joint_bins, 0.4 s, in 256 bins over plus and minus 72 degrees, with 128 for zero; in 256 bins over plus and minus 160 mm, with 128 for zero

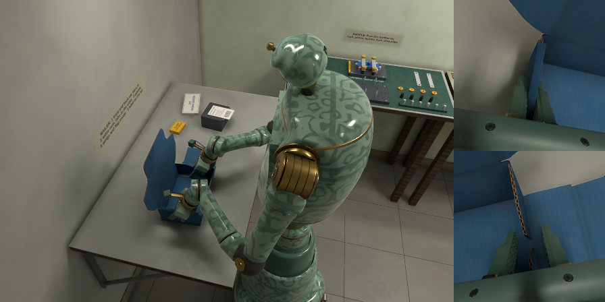R joints 13 11 -41 104 23 -97 69, 430 -96 31, 52 2 -85, 5 -100 0, 35. L joints 16 23 -41 108 30 -94 76, 441 140 41, 54 3 -84, 4 -100 0, 8. Torso joints 408. Base. Camera 85 824 1145, 15 -69 -71, -98 -22 1

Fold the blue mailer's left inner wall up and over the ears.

127 127 129 131 129 124 128 82 128 128 128 128 128 128 128 0 128 128 128 128
